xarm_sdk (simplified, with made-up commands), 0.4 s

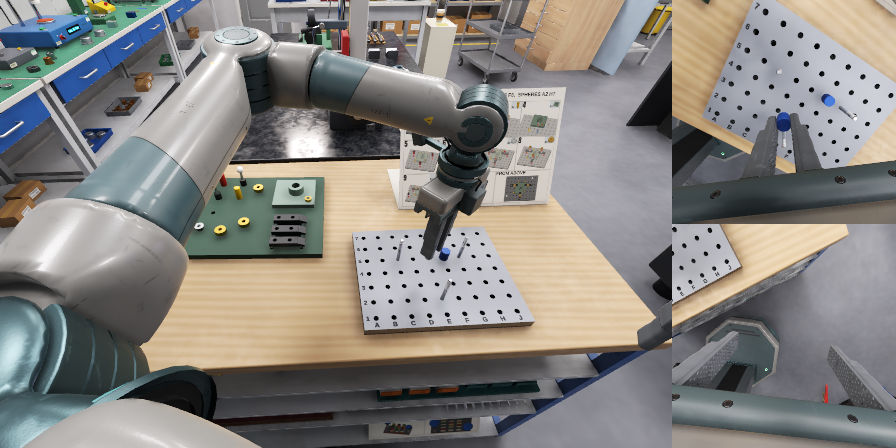R 453 -262 224, 0 0 -100, 0 -100 0, 128. L 548 80 126, -1 1 -100, 96 -29 -1, 18. Base. Head 31 45. Camera 126 40 574, 60 36 -71, 51 -86 0
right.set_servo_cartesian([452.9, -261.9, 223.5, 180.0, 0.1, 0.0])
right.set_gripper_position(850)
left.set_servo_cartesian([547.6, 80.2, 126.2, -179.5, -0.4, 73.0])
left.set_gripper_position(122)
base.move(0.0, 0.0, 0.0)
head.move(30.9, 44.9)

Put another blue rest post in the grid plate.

right.set_servo_cartesian([453.0, -261.9, 223.5, 180.0, 0.1, 0.0])
left.set_servo_cartesian([550.9, 41.6, 66.3, -180.1, 0.0, 73.0])
left.set_gripper_position(2)
base.move(0.1, -0.1, 0.0)
